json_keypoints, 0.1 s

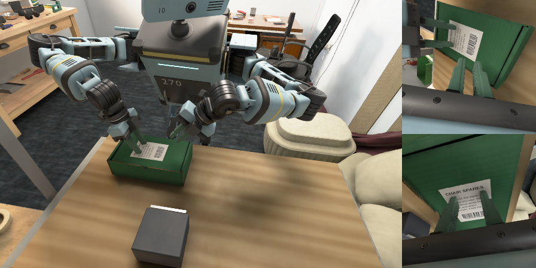R 487 -48 109, -2 38 -93, -100 -3 1, 36. L 488 86 182, 2 -65 -76, -3 76 -65, 14. Base. Camera 954 248 627, -74 -13 -66, -20 98 3
{"right": {"points": [488.5, -93.4, 220.6, 514.7, -47.5, 109.2, 458.6, -49.0, 109.5]}, "left": {"points": [485.7, 163.7, 274.1, 487.1, 99.3, 171.5, 488.2, 73.3, 193.5]}, "base": [0.0, 0.0, 0.000]}

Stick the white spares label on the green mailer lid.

{"right": {"points": [488.4, -88.2, 227.1, 515.0, -42.5, 115.8, 459.0, -44.0, 115.9]}, "left": {"points": [486.5, 193.0, 283.4, 487.2, 143.4, 168.2, 489.8, 87.8, 215.3]}}
